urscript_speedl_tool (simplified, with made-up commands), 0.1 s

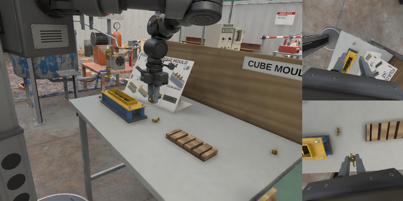R 20 302 807, 0 100 0, 73 0 -69, 18. L -356 44 1226, 0 100 0, 67 0 74, 40. Base. Camera 1277, 1 36 93, 100 -4 0

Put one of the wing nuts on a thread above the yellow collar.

right: speedl(in_tool([0.126, -0.219, 0.000, -0.01, -0.02, -0.12]), a=5)
right: rq_move(255)
left: speedl(in_tool([0.000, 0.000, 0.000, 0.00, 0.00, 0.00]), a=5)
left: rq_move(162)
set_base([0.000, 0.000, 0.00])
